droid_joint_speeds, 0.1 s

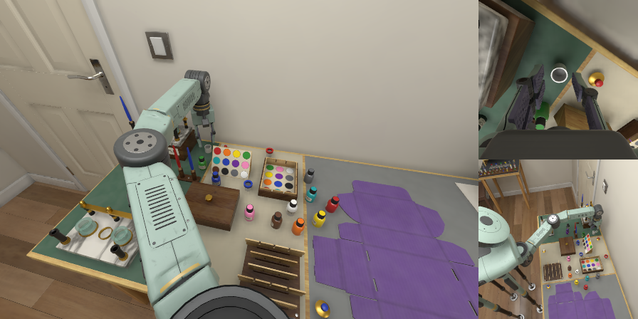R joints -30 99 93 51 81 93 149, 900 56 60, 0 0 -100, 18 -98 0, 43. Torso joints 572. Base. Camera 239 -9 547, 73 -8 -68, -11 -99 0

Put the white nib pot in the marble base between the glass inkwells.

[-0.07, -0.12, 0.05, 0.18, 0.05, -0.13, -0.10, 0.64, 0.001, 0.000, 0.000, 0.00]
